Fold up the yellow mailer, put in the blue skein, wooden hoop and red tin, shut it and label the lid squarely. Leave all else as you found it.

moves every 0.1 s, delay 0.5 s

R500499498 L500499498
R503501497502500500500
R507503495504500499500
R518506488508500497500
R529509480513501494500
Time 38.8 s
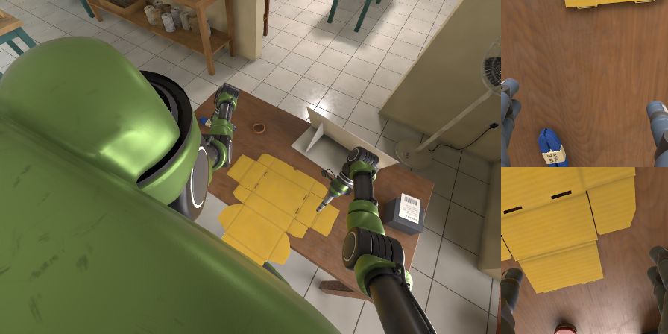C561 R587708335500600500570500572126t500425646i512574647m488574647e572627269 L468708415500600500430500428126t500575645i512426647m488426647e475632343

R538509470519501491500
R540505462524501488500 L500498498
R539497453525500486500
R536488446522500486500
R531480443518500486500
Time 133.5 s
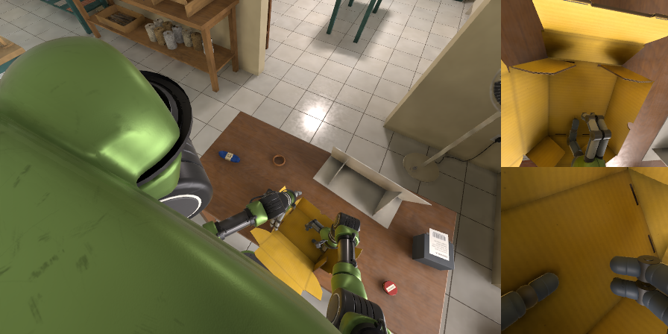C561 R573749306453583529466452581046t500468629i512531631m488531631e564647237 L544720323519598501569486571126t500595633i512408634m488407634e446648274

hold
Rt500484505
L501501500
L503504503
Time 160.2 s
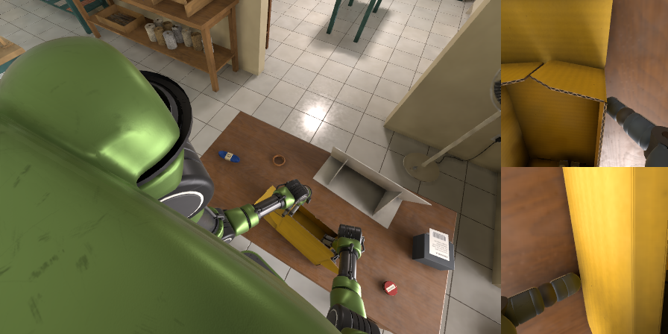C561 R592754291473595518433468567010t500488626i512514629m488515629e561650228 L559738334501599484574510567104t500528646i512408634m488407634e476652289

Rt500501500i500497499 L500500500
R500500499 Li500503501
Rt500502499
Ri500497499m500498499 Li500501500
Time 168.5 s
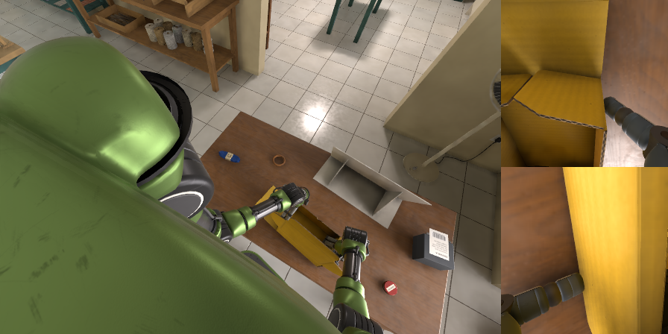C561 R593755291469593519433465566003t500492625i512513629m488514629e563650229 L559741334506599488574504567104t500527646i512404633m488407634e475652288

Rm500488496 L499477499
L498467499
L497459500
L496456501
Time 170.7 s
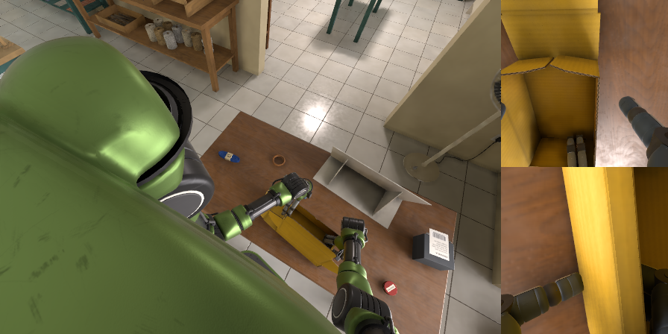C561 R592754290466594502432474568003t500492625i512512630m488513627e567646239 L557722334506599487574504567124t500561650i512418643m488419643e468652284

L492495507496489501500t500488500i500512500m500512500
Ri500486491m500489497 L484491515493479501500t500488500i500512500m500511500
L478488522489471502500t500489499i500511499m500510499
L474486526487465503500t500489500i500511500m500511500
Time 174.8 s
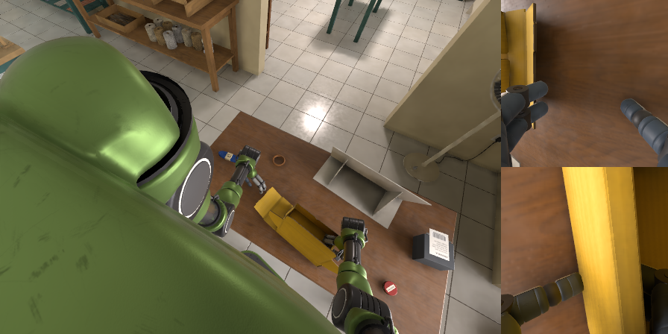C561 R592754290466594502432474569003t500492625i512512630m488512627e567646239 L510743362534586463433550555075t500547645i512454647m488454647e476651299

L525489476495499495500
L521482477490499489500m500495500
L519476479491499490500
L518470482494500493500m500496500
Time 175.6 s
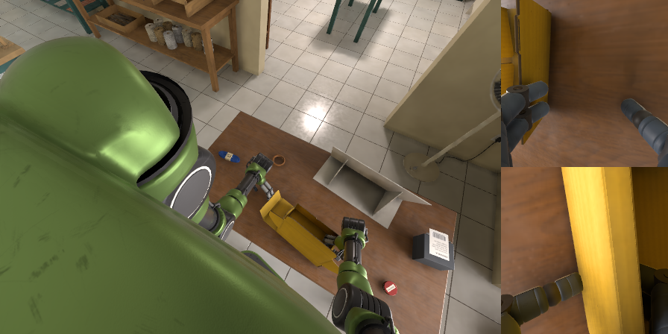C561 R592754290466594502432474569003t500492625i512511630m488512627e567646239 L519741353531588465431546556075t500547645i512455647m488454647e476652293

Lm500500499
Rt500512491m500491499 Lm500501500
hold
hold
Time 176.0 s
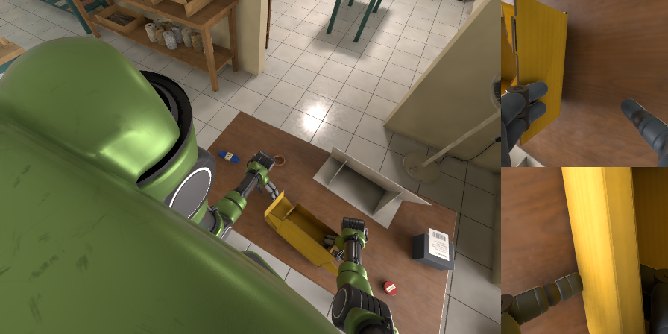C561 R592754290466594502432474569003t500492625i512511630m488512627e567646239 L524734350534586463432550554076t500547645i512454647m488453647e474652289

Lm500501500
hold
L500500500
hold
Lm500501500
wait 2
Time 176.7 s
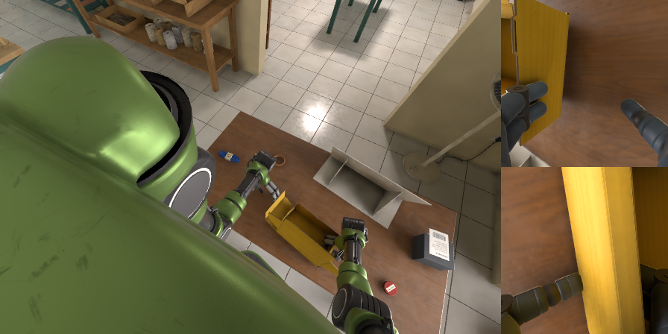C561 R592754290466594502432474569003t500492625i512511630m488512627e567646239 L524733349535586462433551554076t500547645i512454647m488454646e474652289

hold
L504497496
L508494491i500499500
L516488484499500499500
L523484477498500498500
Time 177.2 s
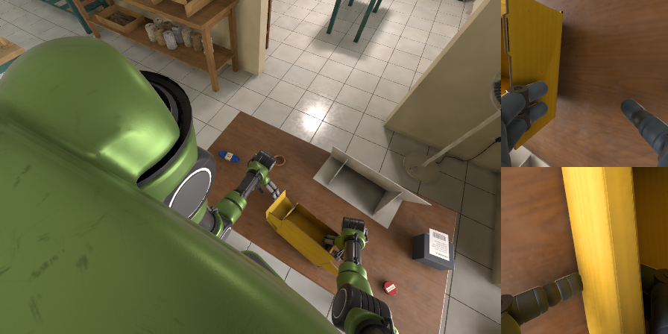C561 R592754290466594502432474569003t500492625i512511630m488512627e567646239 L524733349534586462433551554075t500547645i512454647m488454646e474652289

L530482471498500497500
L534483468498500497500
L536488466498500497500
L537493466497500498500
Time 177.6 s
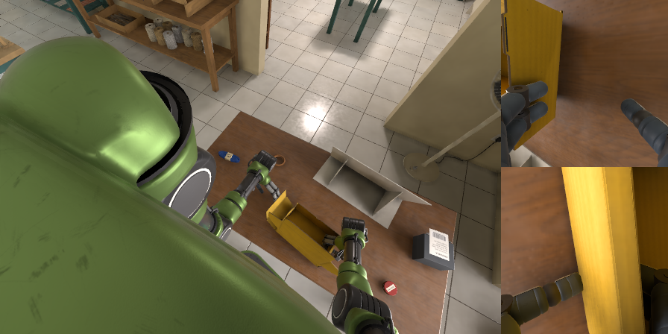C561 R592754290466594502432474569003t500492625i512511630m488512627e567646239 L525732348534586462433550554075t500547645i512454647m488454646e473652288

L536499467497500498500
L535504469m500499500
L531512472498500497500
L526519476498500497500
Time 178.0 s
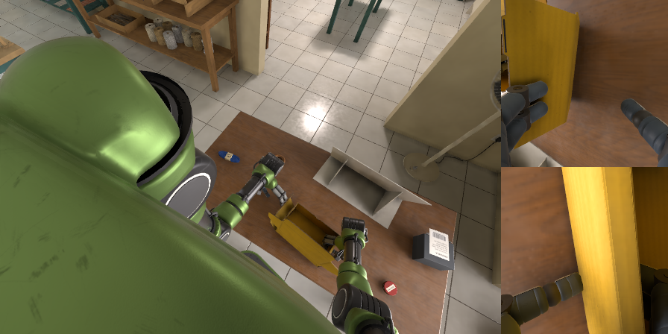C561 R592754290466594502432474569003t500492625i512511630m488512627e567646239 L534727340536585461434553553075t500547645i512454647m488454646e472652286

L520525482
L514528488
L509527492
L505523495m500499501
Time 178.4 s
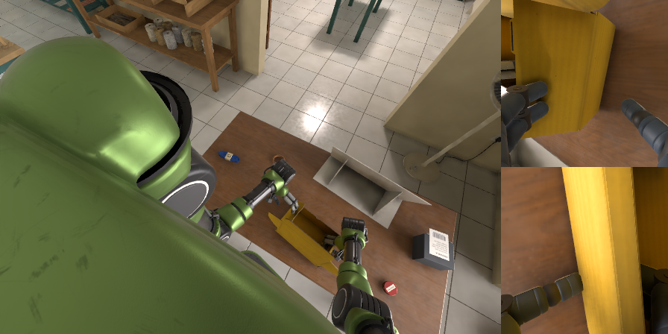C561 R592754290466594502432474569003t500492625i512511630m488512627e567646239 L545727330538583459435555552075t500547645i512454647m488455646e473652287

L502515497m500499501
hold
L500503499
Lm500501500
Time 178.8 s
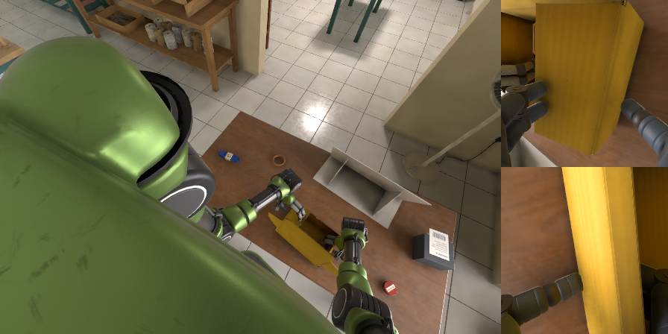C561 R592754290466594502432474569003t500492625i512511630m488512627e567646239 L552734325540581458436558551076t500547645i512454647m488454646e476652289

Ri500486489m500492500
Lm500502500
Lm500502500
Lt500496497i500504497m500499500
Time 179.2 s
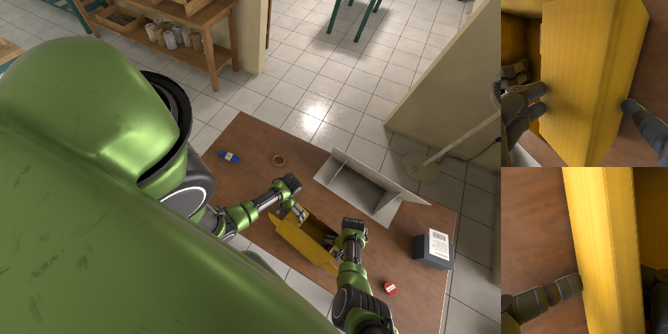C561 R592754290466594502432474569003t500492625i512511630m488512627e567646239 L553739324540581458436558551077t500547645i512454647m488452647e477652290

L503495501t500494496i500505497
L505492502500501500500t500493494i500506495
L505493503t500496496i500501500m500501500
L503498502t500495501i500504501m500506500
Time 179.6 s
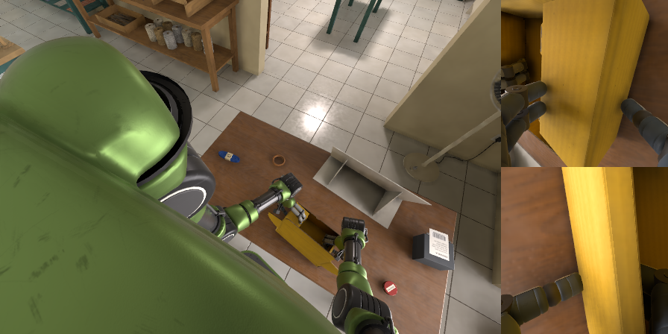C561 R592754290466594502432474569003t500492625i512511630m488512627e567646239 L553739324540581458436558551076t500547645i512454647m488453647e477652290

L501503501i500503502m500507500
L500506501t500495501i500505499m500507500
L500509500t500495499
L500511499
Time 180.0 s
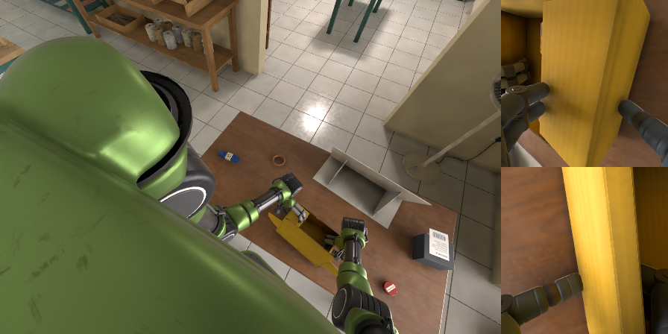C561 R592754290466594502432474569003t500492625i512511630m488512627e567646239 L553738324540581457436558551070t500542641i512458643m488452647e478652290

L500512499
L501512498
L500512498
L500511498
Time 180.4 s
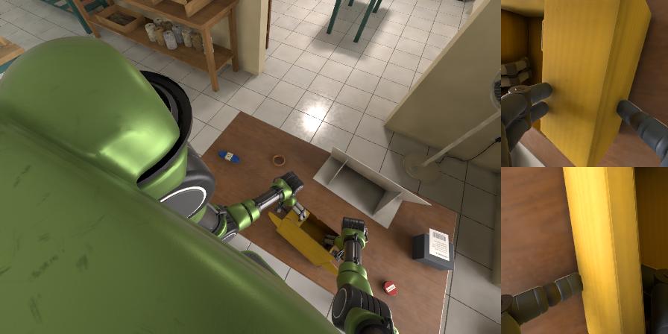C561 R593754290466594502432474569003t500492625i512511630m488512627e567646239 L554738325540581457437558551064t500540641i512461644m488456647e478652291

L499511499m500501500
L499510499
L498509500t500498499i500502498m500502499
L498509500
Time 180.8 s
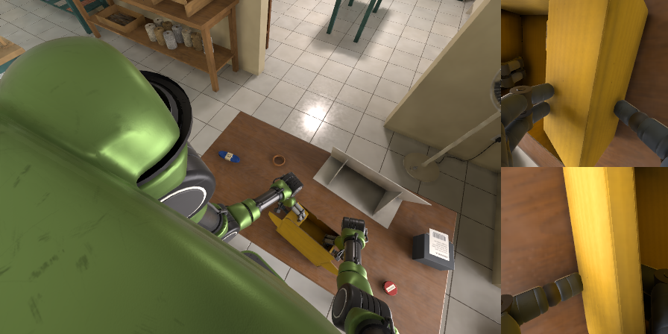C561 R593754290466594502432474569003t500492625i512511630m488512627e567646239 L553741325540581457437558552061t500538640i512462643m488457647e479652292

L497508501m500501500
L497508501t500499499i500502499m500501500
L497507501
L497506501t500498498i500503499m500502500
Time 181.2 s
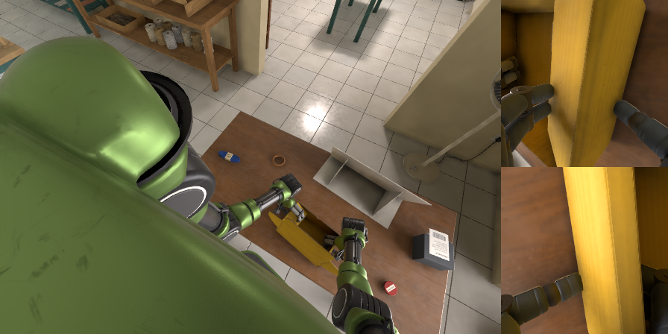C561 R592754290466594502432474569003t500492625i512511630m488512627e567646239 L553744325540581457437558551060t500538640i512462643m488458647e480652292

L498505501t500497499i500503499
Lt500497498i500504498m500503500
Lt500497498i500504498m500504500
Li500505498
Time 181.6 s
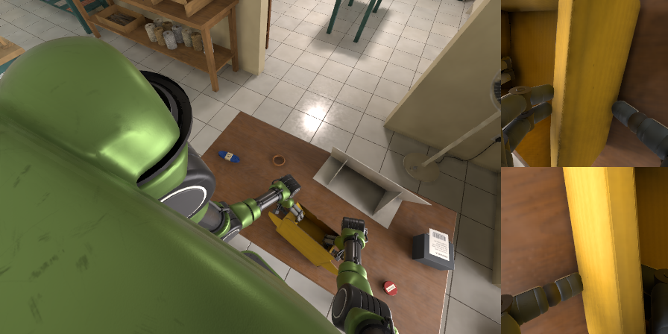C561 R592754290466594502432474569003t500492625i512511630m488512627e567646239 L552746326540581457437558551057t500536639i512463641m488459646e481652293

Lt500497498i500505498m500505499
R500500499500500500500 Li500505498
Lt500497498i500506498m500505498
Lt500497498i500506498m500505498
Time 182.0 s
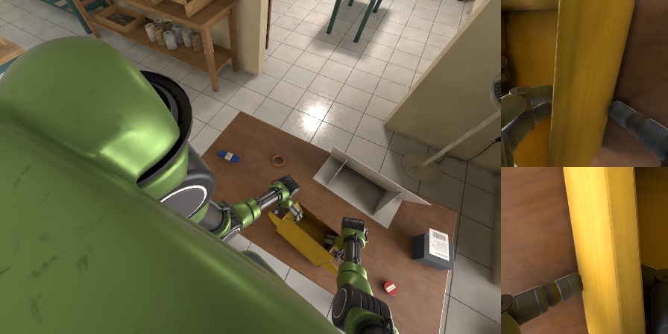C561 R592754290466594502432474569003t500492625i512511630m488512627e567646239 L552748326540581457437558551052t500532637i512464640m488461646e481652294

Lt500496498i500506498m500505498
R499500499 Lt500496498i500506497m500505498
Lt500496498i500506497
Lt500490491i500512490m500509490
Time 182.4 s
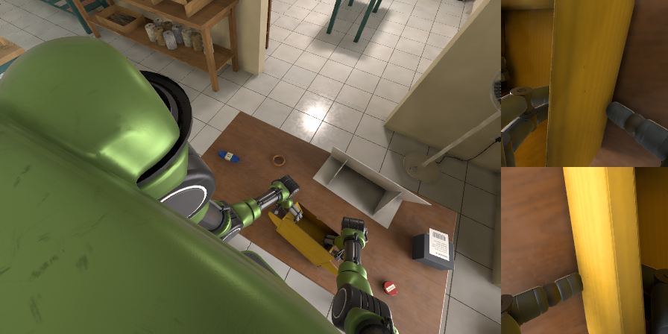C561 R592754290466594503432474569003t500492625i512511630m488512628e566646239 L552748326540581457437558551047t500529635i512466638m488464645e481652294

Lt500490491i500512491m500510487
hold
L500498499t500492496i500511496m500505492
R498503498498499501500 L500496499499501501500t500489496i500514495m500508494
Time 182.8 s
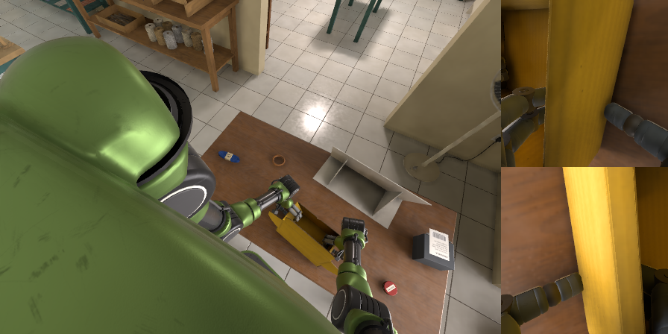C561 R592754290467594503432474569003t500492625i512511630m488512628e566646238 L552748326540581457437558551041t500527633i512469637m488467644e481652293

L499496500499501502500t500488496i500514495m500508496
R498503498497499501500 L500497500
Lt500489495i500513494m500507498
Rt500513491m500493502 Lt500488495i500514494
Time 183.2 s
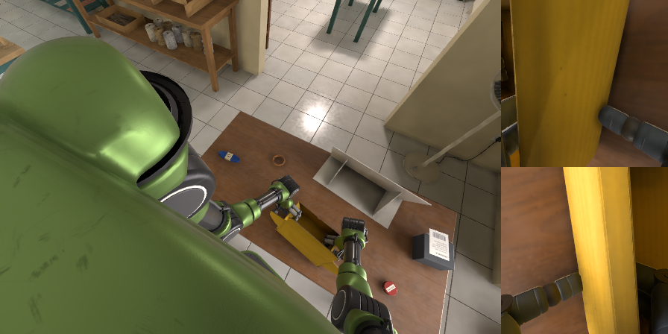C561 R592754290467594503432474569003t500492625i512511630m488512628e566646238 L552748326539581457437558551029t500521626i512475631m488474633e481652293

hold
Lt500487494i500514493m500506499
hold
Lt500486493i500514492m500506499
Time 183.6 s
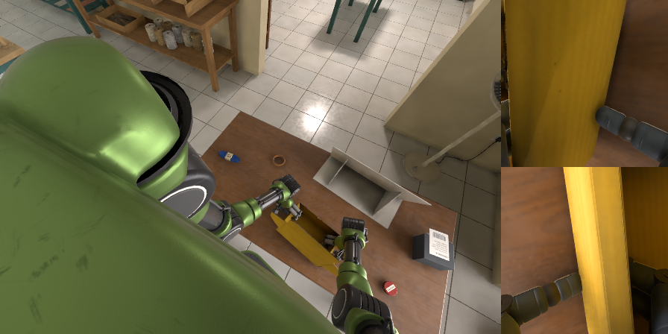C561 R592754290466594502432474568003t500491625i512511630m488512627e567646239 L552747326537582457436556552022t500518626i512479631m488477631e482651294

Lt500485492i500515492m500506499
hold
hold
L501501499500500500500t500488494m500503500
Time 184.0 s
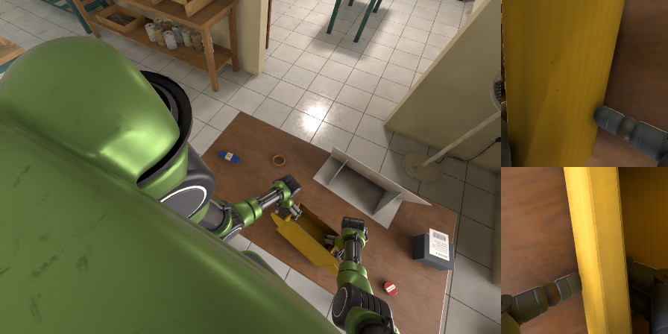C561 R593754290466594501432475568003t500491625i512511630m488512627e567646240 L552747326537582457436556552019t500517626i512481630m488480631e482651294

L500505499502500502500t500490496i500513491m500502500
L498508500504501505500t500491497m500501500
L497509501506501507500t500492497i500512491
L497508501507501508500
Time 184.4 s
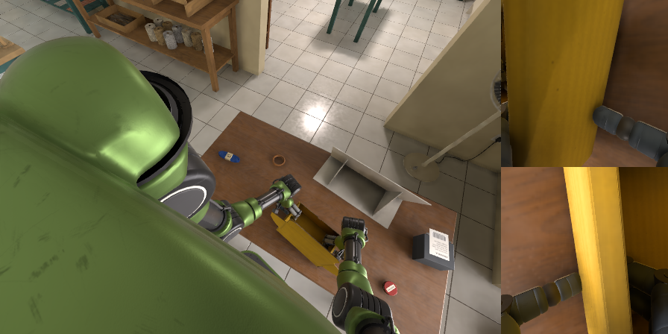C561 R593754290466594501432475568003t500491625i512511630m488512627e567646240 L551747326537583457435556552015t500515625i512483631m488481631e482651294

L498506501507501508500t500491497i500514492m500503500
L498504501505501506500
R498502498 L498503500
Lt500492496i500514492m500503499
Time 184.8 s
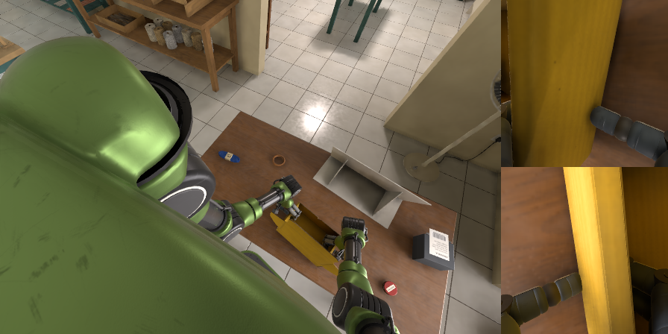C561 R593754290466594501432475568003t500491625i512511630m488512627e567646240 L551749327534585459434552554014t500513625i512483630m488481632e483651294

L499502500i500514492
hold
Lt500493497i500514493
hold
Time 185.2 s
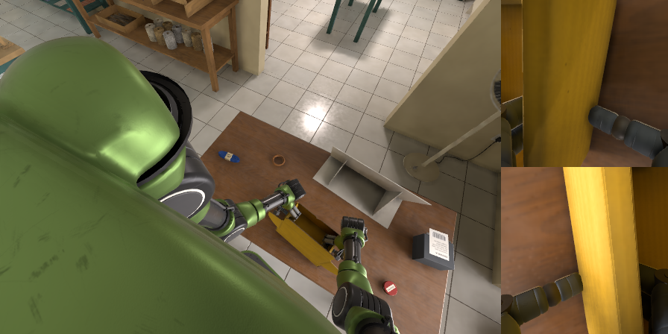C561 R592754290467594501432475569003t500492625i512511630m488512627e567646240 L550751327527590465430543557011t500511626i512483630m488482632e485651295

hold
L500501499
L500502499
L499504499501500500500
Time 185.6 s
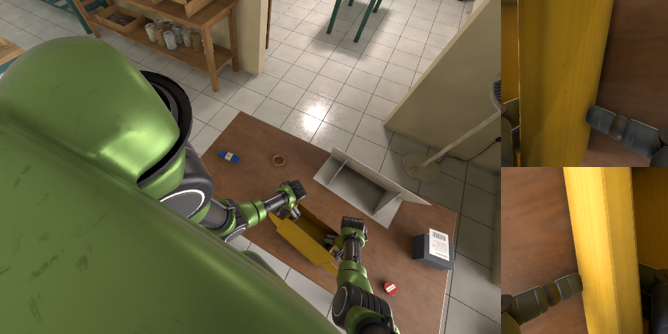C561 R592754290467594501432475569003t500492625i512511630m488512627e567646240 L550752328526590466430542558008t500509625i512484629m488483632e485651295

L499506499501500501500
L499509499502500501500
L499510499502501502500
L498511499
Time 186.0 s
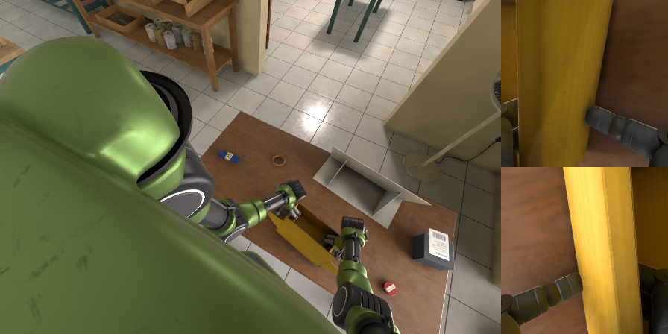C561 R592754290467594501432475569003t500492625i512511630m488512627e567646240 L550752328526590466430542558008t500509625i512485629m488484632e485651295

L498512499501501502500t500497500i500509499m500506495
Rt500513490i500486490m500494502 L498514499501500502500
L498514499
L497514499500500501500
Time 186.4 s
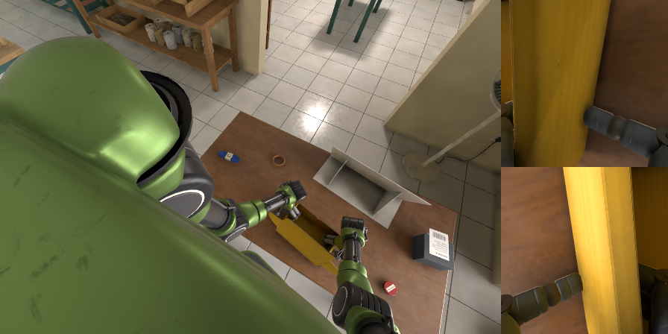C561 R593754290467594501432475569003t500492625i512511630m488512627e567646241 L550752328525591467429540558005t500507623i512485628m488484632e486651296

L497514499
L497513499499500501500
hold
hold
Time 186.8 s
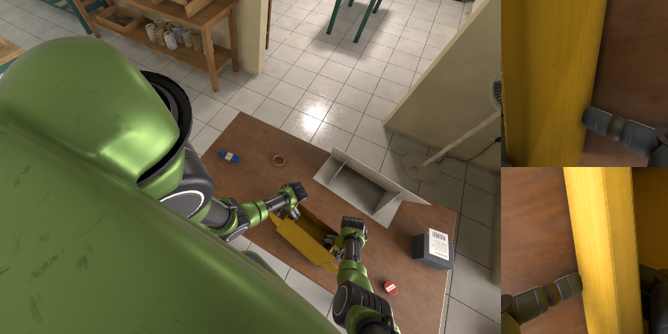C561 R593754291467594501432475568003t500492625i512511630m488512628e568646242 L550754329523592470429537560004t500506623i512486630m488485630e488651297

hold
L497509498t500499501i500506498m500503499
L497505498t500499500i500501500m500501500
R498502497 L497501497t500501500i500499500m500499500
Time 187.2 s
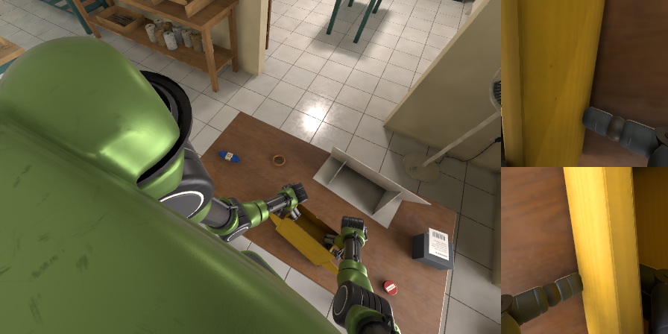C561 R593754291467594501432475568003t500492625i512511630m488512628e568645242 L550754329522593472429536561004t500506623i512486630m488485629e488651297

R497501497 L498496497t500503500i500498500m500498500
L498490497t500504501i500497500m500496500
L499485497t500509502i500494500m500494500
L499478498t500517504i500487499m500486500
L499472499t500516505i500490500m500491501
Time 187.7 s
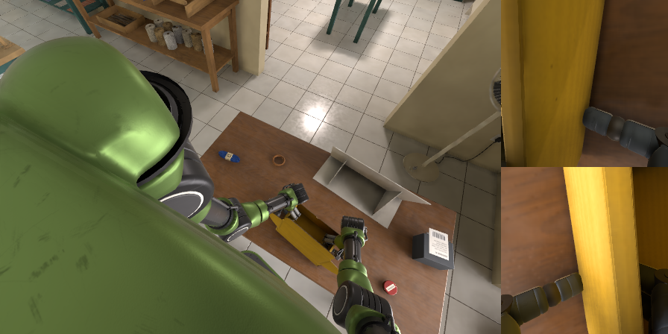C561 R593754291467594501432475568003t500492625i512511630m488512627e568646241 L550754329522593472429535561004t500506623i512485630m488484629e488651296

L498460500t500512504m500495501
L496448502t500506503
L489438507500500500500t500503501
L480433513501500500500t500502501
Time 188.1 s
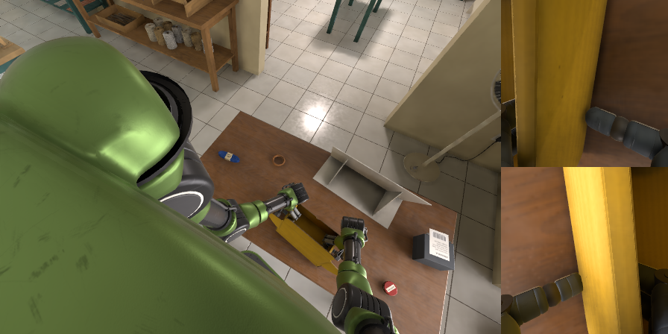C561 R592754290466594501432475569003t500492625i512511630m488512627e566646239 L549751327522593470429536560016t500513624i512481631m488479630e485651294

L465435522502500500500
L451440531504501501500
L439450539505501501500
L431460544506501502500
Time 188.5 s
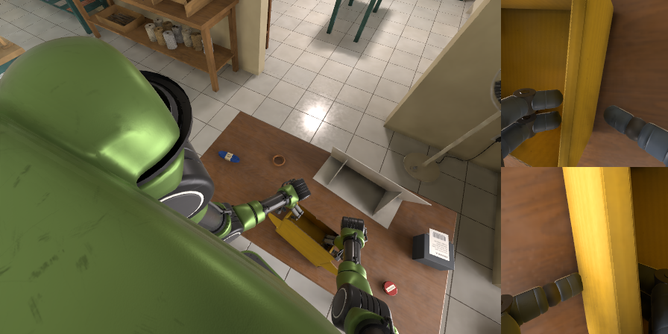C561 R592754290466594501432475569003t500492625i512511630m488512628e567646239 L549739328522593470428536560038t500527629i512472630m488472631e479652291

L427469546506501502500
L426476546506501502500
L431487543506500502500
L439497538506500502500
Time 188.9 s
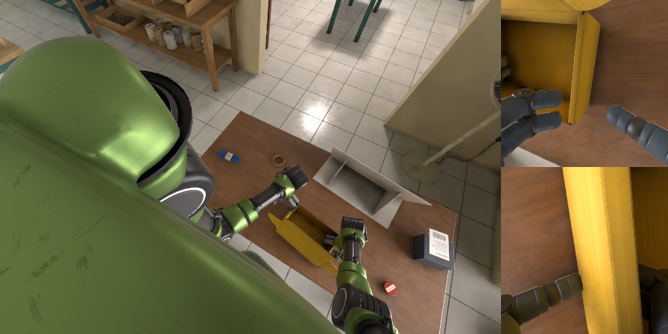C561 R592754290466594501432475569003t500492625i512511630m488512628e567646239 L539720335522594472429535561039t500529630i512472630m488472631e471652285

L453504529
L467506520504501501500
L480505511
hold
